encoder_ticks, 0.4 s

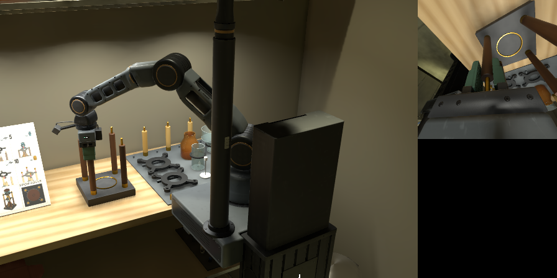R joints -42 41 79 0 60 -29, 463 366 191, 0 0 -100, 95 -31 0, 21. Torso joints 588. Base. Camera -929 735 880, 78 -47 -41, -51 -86 2
1567,2515,2942,2046,2734,1713,21,588,0,0,2048

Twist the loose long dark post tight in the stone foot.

1567,2510,2951,2047,2731,2332,15,588,0,0,2048
